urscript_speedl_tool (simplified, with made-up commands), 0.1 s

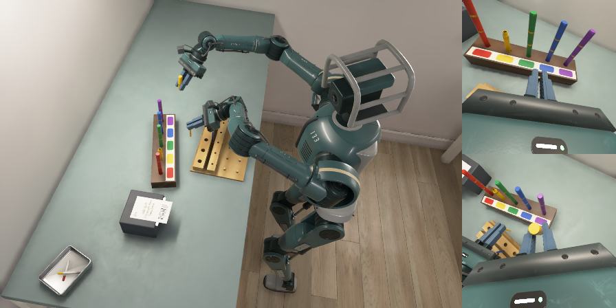R -134 1012 1105, -49 77 -41, -63 1 77, 15. L -87 1098 968, -86 49 -10, -12 0 99, 6. Base. Camera 1219, 6 80 60, 100 -7 0

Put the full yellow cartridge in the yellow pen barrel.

right: speedl(in_tool([0.002, -0.004, 0.002, 0.00, 0.00, 0.00]), a=5)
right: rq_move(254)
left: speedl(in_tool([0.076, -0.031, 0.003, -0.19, 0.00, 0.11]), a=5)
left: rq_move(242)
set_base([0.000, 0.000, 0.00])
